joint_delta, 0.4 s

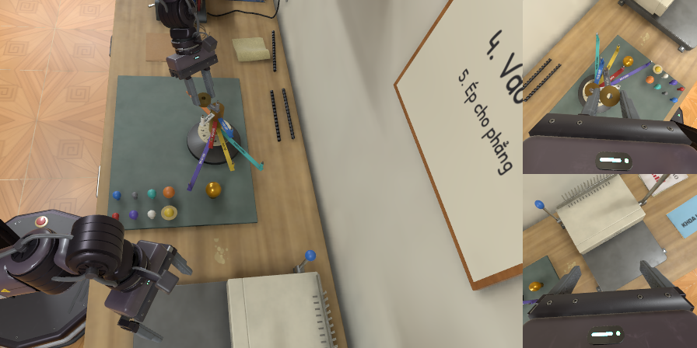R joints 20 6 -21 100 -1 -91 28, 596 -125 281, 47 -5 -88, -10 -99 1, 110. L joints 65 83 -86 100 -42 4 -110, 502 381 234, 40 -29 -87, -58 -81 1, 36. Torso joints 901. Base. Camera 672 -252 984, 3 52 -85, 96 22 16

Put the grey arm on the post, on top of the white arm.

R500500500502500499500500 L551473447463521449604488 B500500500
